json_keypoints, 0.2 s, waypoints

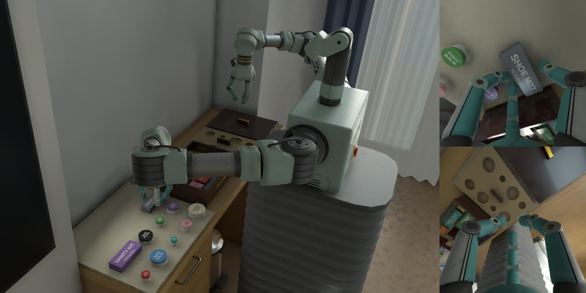R 419 -338 227, 0 0 -100, -94 -34 0, 26, tips 0 -21 147, 18 10 147, -18 10 147. L 496 168 36, 0 -1 -100, 100 0 0, 38, tips 0 55 147, 11 -7 146, -11 -7 146. Base. Camera -150 1165 985, 34 -78 -52, -90 -42 5
{"right": {"points": [418.7, -337.8, 347.5, 440.8, -329.8, 227.6, 397.7, -345.5, 227.4], "thumb": [0.0, -21.3, 146.7], "index": [18.1, 10.3, 146.8], "middle": [-18.0, 10.3, 146.8]}, "left": {"points": [496.0, 168.5, 156.0, 524.4, 167.5, 35.9, 466.7, 167.6, 36.1], "thumb": [0.0, 54.9, 146.6], "index": [10.8, -6.5, 146.4], "middle": [-11.3, -6.7, 146.2]}, "base": [0.0, 0.0, 0.000]}

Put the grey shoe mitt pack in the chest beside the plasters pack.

{"right": {"points": [418.7, -337.9, 347.5, 440.9, -329.7, 227.6, 397.5, -345.5, 227.4], "thumb": [0.0, -21.8, 146.9], "index": [18.4, 10.3, 146.9], "middle": [-18.4, 10.4, 146.9]}, "left": {"points": [496.0, 168.6, 156.0, 522.5, 167.5, 35.9, 468.6, 167.6, 36.1], "thumb": [0.0, 49.8, 146.6], "index": [10.4, -6.1, 146.0], "middle": [-10.7, -6.2, 146.1]}}
